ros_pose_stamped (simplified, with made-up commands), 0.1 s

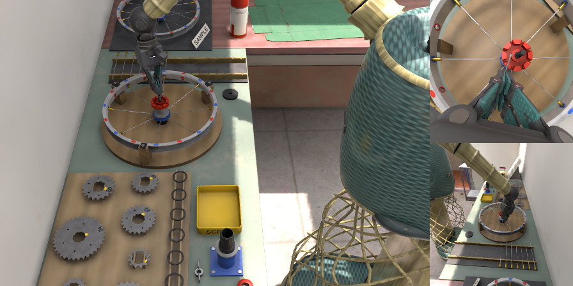R 790 -249 115, -15 20 -97, 79 61 0, 1. Base. Camera 375 948 1130, 12 -69 -72, -98 -18 0
pose: {position: {x: 0.7902, y: -0.2492, z: 0.1150}, orientation: {x: -0.437, y: -0.891, z: -0.057, w: 0.113}}
gripper: {position: 0.0007}
base: {forward: 0.0000, left: 0.0000, turn_left: 0.000}

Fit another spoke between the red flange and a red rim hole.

pose: {position: {x: 0.7949, y: -0.2519, z: 0.1117}, orientation: {x: -0.445, y: -0.887, z: -0.055, w: 0.110}}
gripper: {position: 0.0000}
